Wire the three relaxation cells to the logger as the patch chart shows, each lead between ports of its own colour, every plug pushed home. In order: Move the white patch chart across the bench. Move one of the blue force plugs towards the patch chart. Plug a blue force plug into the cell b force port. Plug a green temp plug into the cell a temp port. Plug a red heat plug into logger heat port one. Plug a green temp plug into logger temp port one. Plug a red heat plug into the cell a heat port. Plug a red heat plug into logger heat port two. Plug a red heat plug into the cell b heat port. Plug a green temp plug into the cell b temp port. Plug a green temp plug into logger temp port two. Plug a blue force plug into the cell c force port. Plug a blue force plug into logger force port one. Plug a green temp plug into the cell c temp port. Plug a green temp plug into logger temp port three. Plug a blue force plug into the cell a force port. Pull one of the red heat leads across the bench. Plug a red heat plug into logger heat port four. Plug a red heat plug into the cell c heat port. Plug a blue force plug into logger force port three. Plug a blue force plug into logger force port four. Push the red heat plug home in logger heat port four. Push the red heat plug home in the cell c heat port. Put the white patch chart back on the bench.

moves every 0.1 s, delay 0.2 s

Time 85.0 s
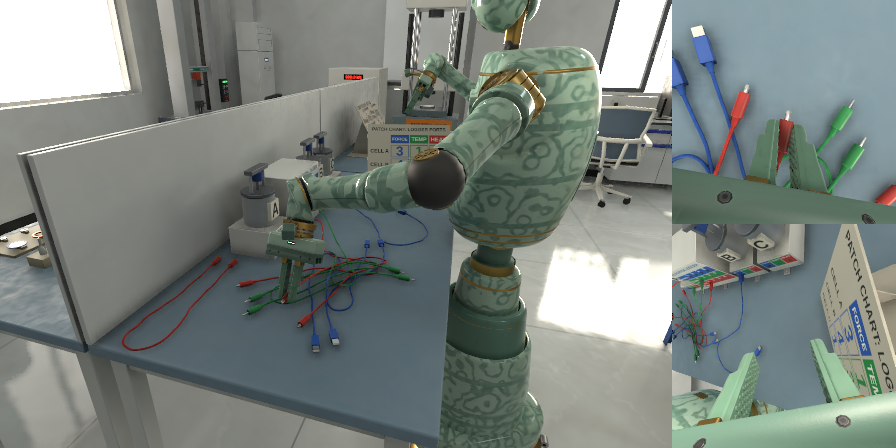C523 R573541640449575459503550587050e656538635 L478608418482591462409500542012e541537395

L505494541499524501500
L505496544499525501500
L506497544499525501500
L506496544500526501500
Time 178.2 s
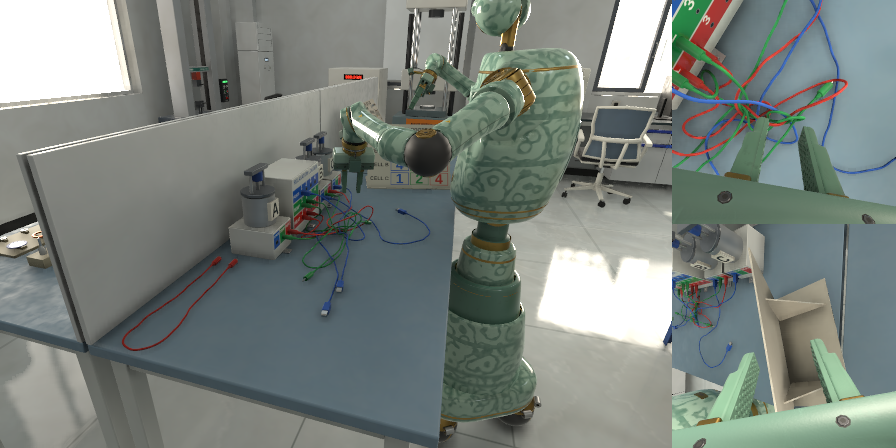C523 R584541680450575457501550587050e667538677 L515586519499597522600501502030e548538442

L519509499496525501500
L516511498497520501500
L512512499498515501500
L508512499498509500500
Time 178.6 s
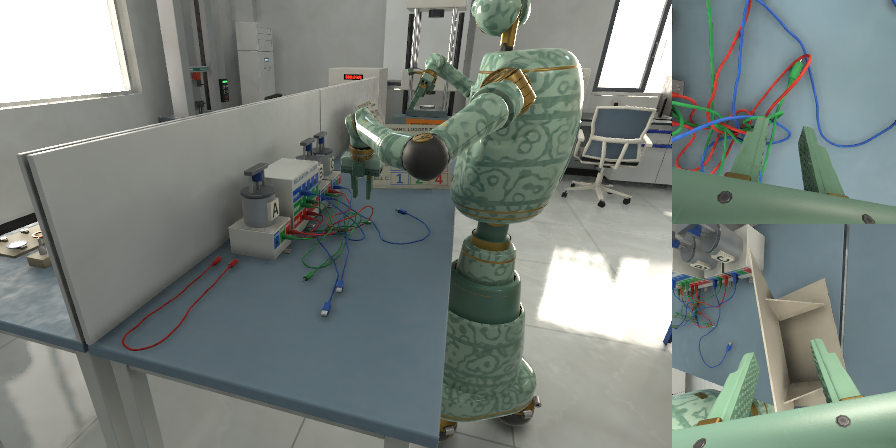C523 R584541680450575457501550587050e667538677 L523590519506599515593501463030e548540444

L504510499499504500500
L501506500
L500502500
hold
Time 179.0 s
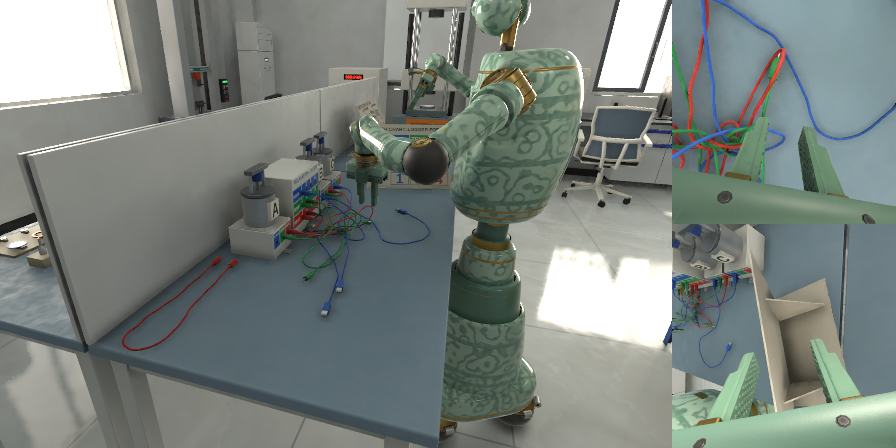C523 R584541680450575457501550587050e667538677 L527595519507599512586500449030e549542444

hold
L505500504498500501488
L511500509496501503500
L516501514494502504500
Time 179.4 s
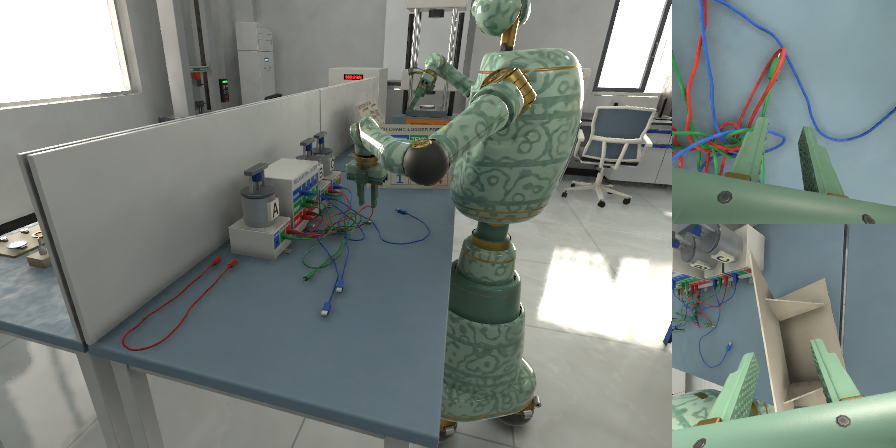C523 R584541680450575457501550587050e667538677 L527596519507599512586500449030e549543445

L518502517493502504500
L513506513495501503500e494510517
L507510506
L504513502
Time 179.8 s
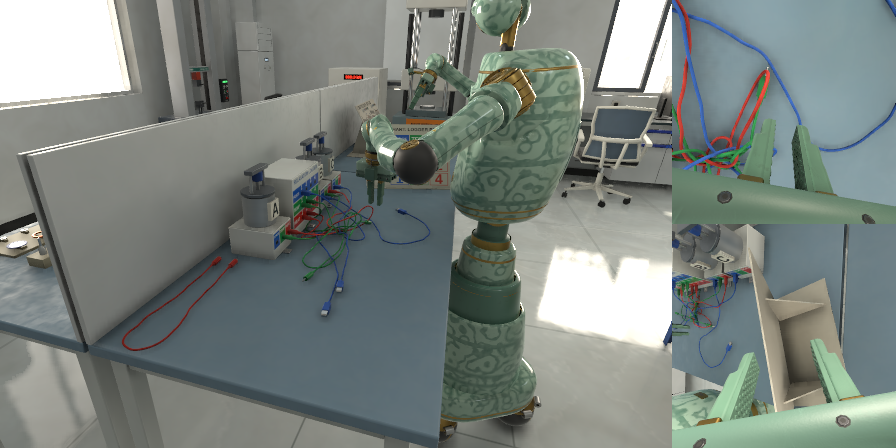C523 R584541680450575457501550587050e667538677 L533597525502600503585500447018e545544451

L501514501
L501515502
L502515503
L502514503
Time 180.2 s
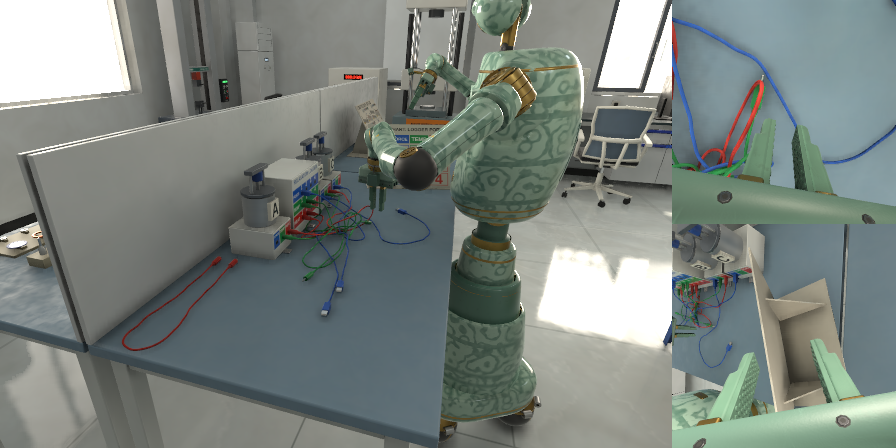C523 R584541680450575457501550587050e667538677 L535603526501600502585500447018e546549454

L501514502
L502514502
L501513503
L497509505
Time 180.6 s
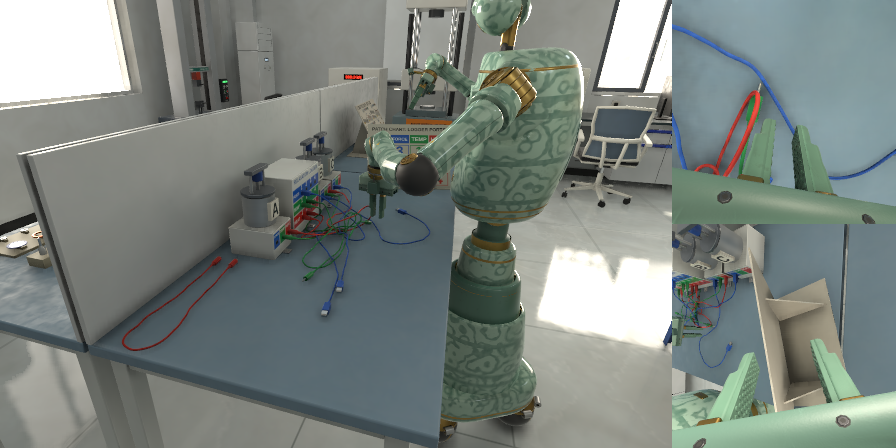C523 R584541680450575457501550587050e667538677 L535609528501600502585500447018e547552455

L493505506
L489502507
L488500508
L489501507
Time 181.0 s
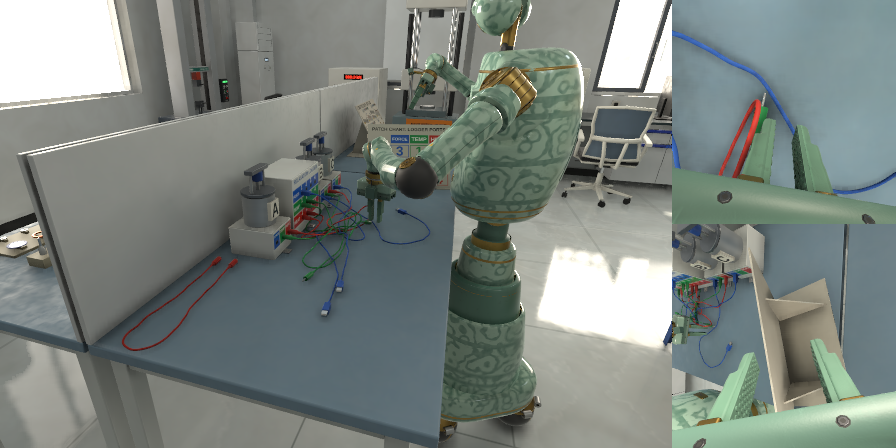C523 R584541680450575457501550587050e667538677 L533613530501600502585500447018e548555457

L491502506
L494504503
L498505501
L500507500
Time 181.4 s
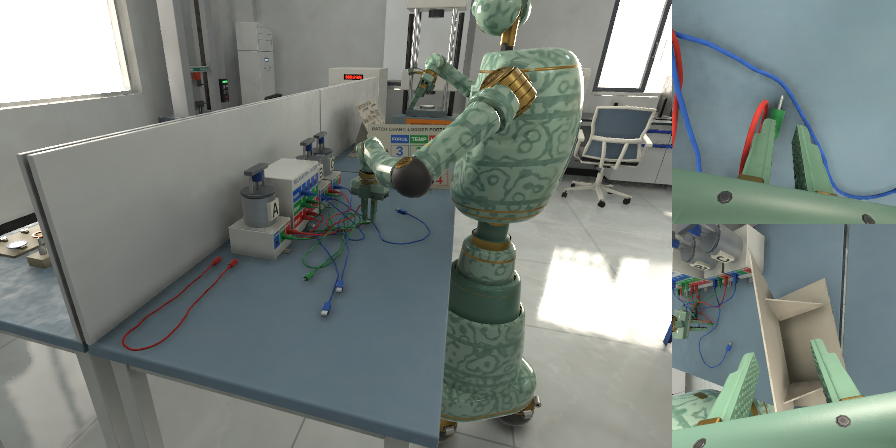C523 R584541680450575457501550587050e667538677 L529614533501600502585500447018e546555461

L500507500
L501506500
L501507499
L502507499
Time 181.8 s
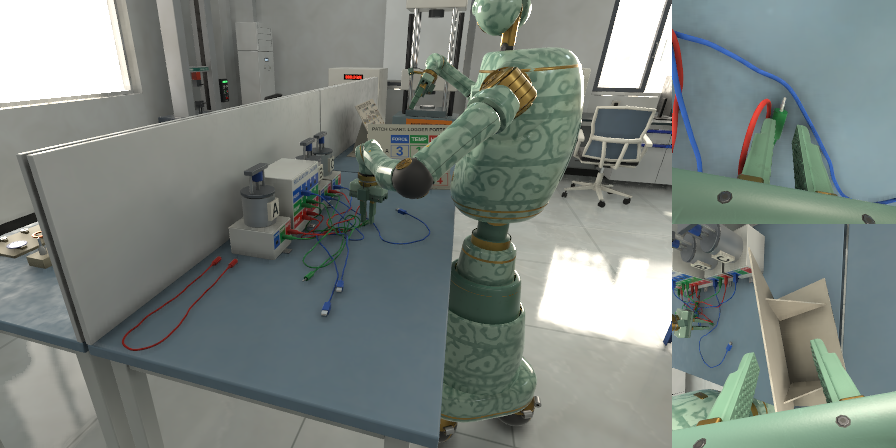C523 R584541680450575457501550587050e667538677 L528616533501600502585501447018e546556462

hold
hold
L503504498499500499503
L503501498
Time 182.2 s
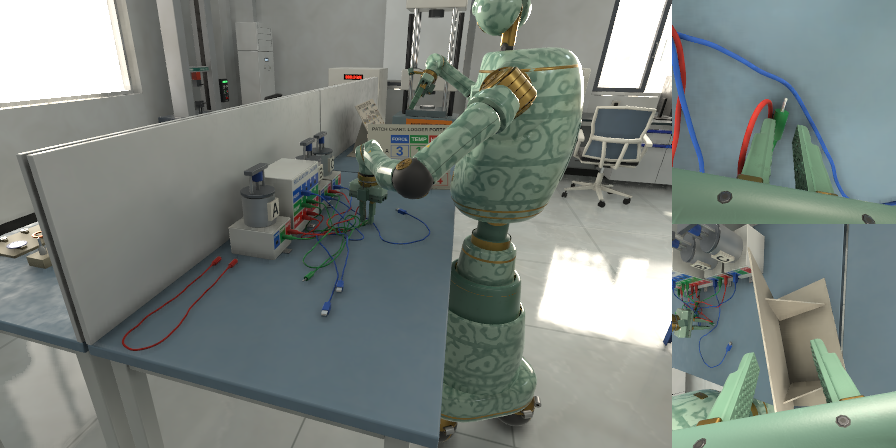C523 R584541680450575457501550587050e667538677 L528616533500600503585502447019e546557462

L502496499
L500491500
L498490501
L499492501
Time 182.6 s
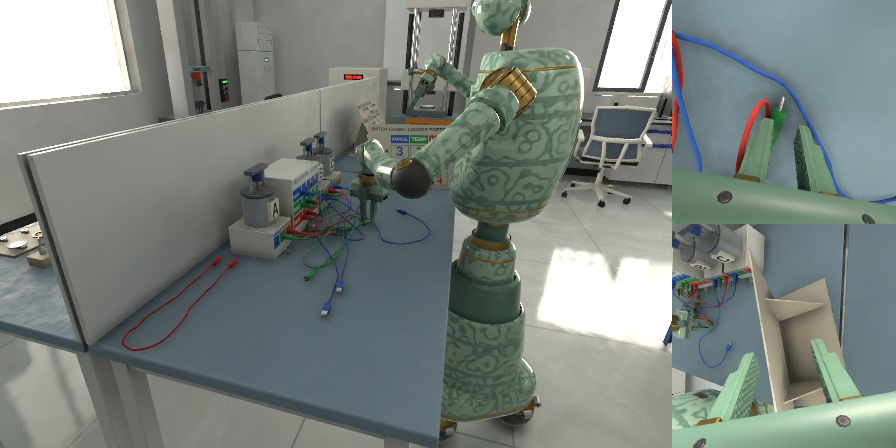C523 R584541680450575457501550587050e667538677 L529615533500600502585501447022e546556462

hold
hold
hold
L500502501502500498500
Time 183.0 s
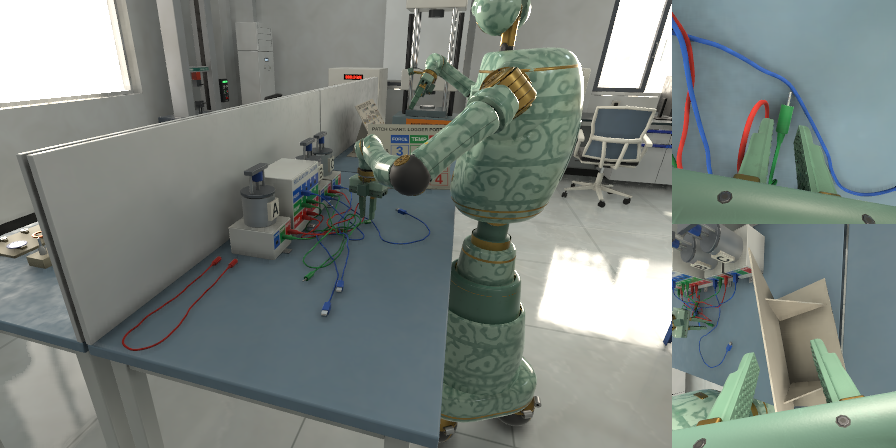C523 R584541680450575457501550587050e667538677 L528612533500600502585501447022e545555462

L501504503504500497500
L501507503505499497500
L501508503505499497500
L501508502504500498500
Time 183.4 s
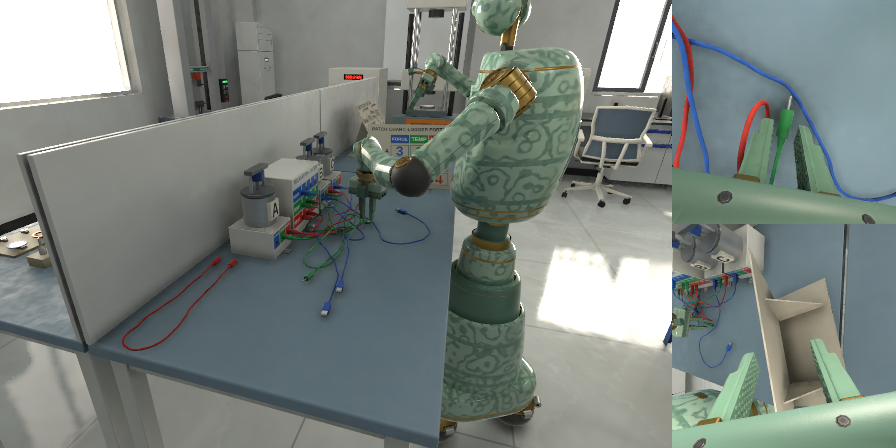C523 R584541680450575457501550587050e667538677 L528613534503600505585500447022e546555461

L501507500
L501505500
L501503500
hold
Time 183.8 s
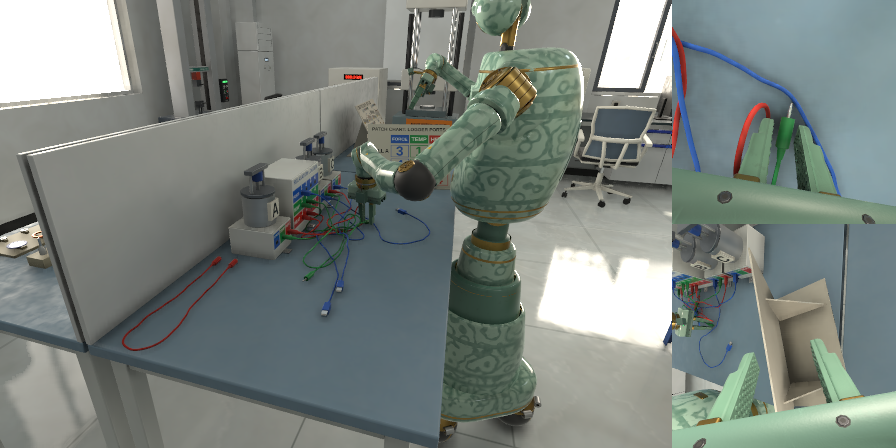C523 R584541680450575457501550587050e667538677 L528617535506599510585500447022e548557461

L500501500
hold
L500500500
L500500500500500500479
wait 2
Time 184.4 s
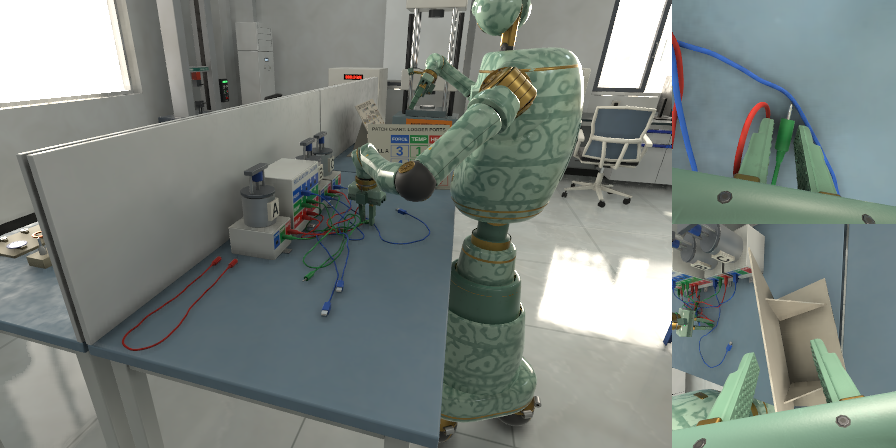C523 R584541680450575457501550587050e667538677 L529617535506599510585500447022e548558461

hold
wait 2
L502499501
L504496502
L507492503
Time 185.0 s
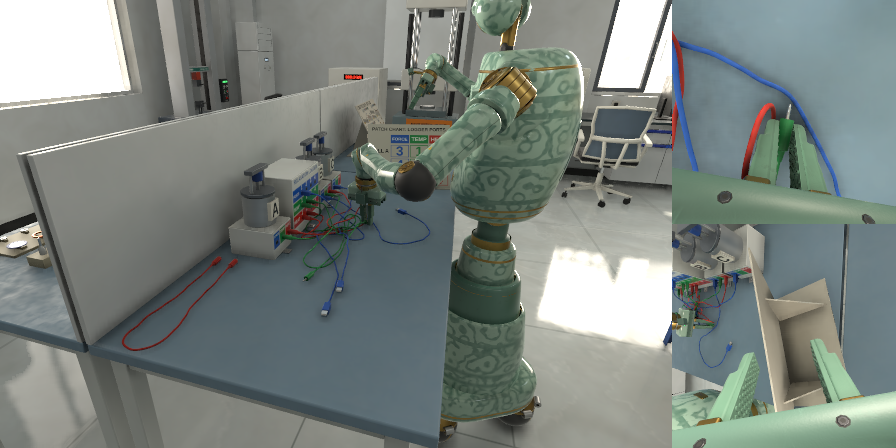C523 R584541680450575457501550587050e667538677 L529617535506599510585500447012e548558461

L509488504
L508483504
L507478504
L505476506500497499500
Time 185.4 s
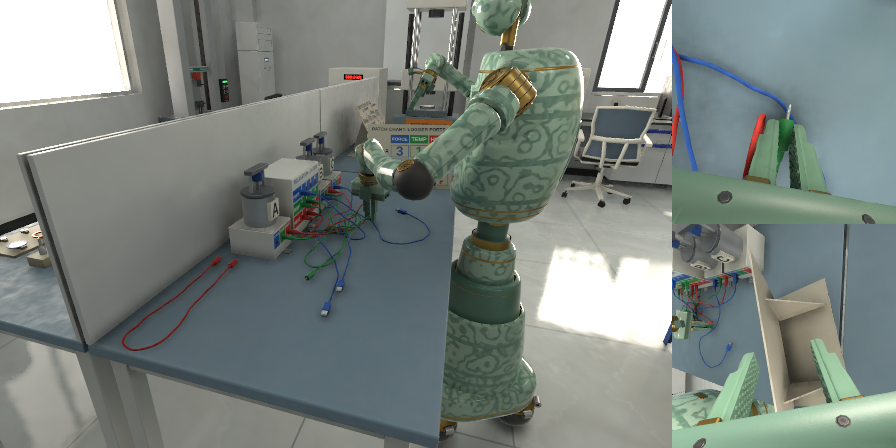C523 R584541680450575457501550587050e667538677 L532613536506599510585501447012e547557461

L501477509501493498500e492494506
L499482516502488498500
L498488522503483498500
L497494528503478499500
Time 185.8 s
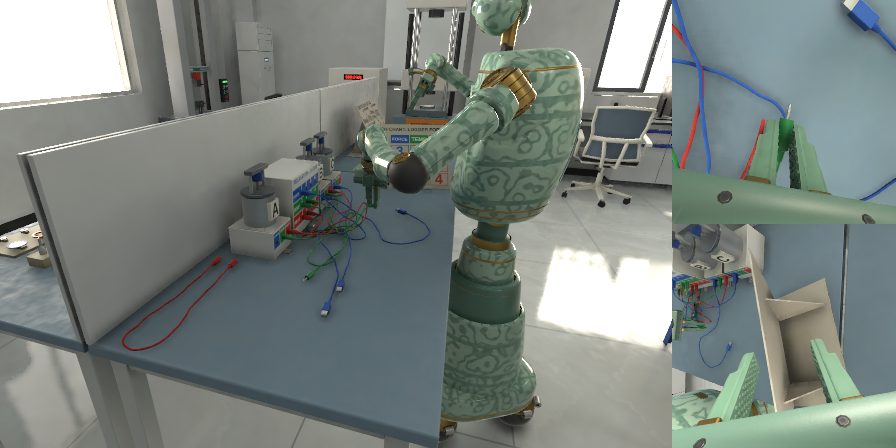C523 R584541680450575457501550587050e667538677 L533604540506599512589500454012e544553462

L497498531504476499500
L496498533505475499500
L495498533505474500500
L495498532505474500500
